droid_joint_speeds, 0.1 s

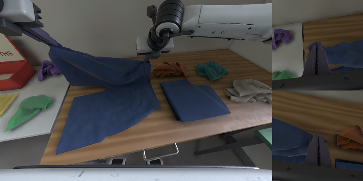R joints 108 27 -97 103 -111 72 -109, 581 -50 962, 63 11 -77, 18 -98 0, 3. L joints 136 65 -107 118 82 -84 61, 512 323 1073, 65 11 -75, 17 -98 0, 2. Torso joints 257. Base. Head 0 50. Camera 147 0 1222, 64 0 -77, 0 -100 0

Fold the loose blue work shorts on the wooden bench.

[-0.02, 0.00, 0.00, -0.09, 0.00, -0.04, -0.08, 0.98, -0.05, -0.07, 0.00, -0.10, -0.02, 0.05, -0.02, 0.98, 0.000, -0.028, 0.000, 0.02, 0.00, 0.00]
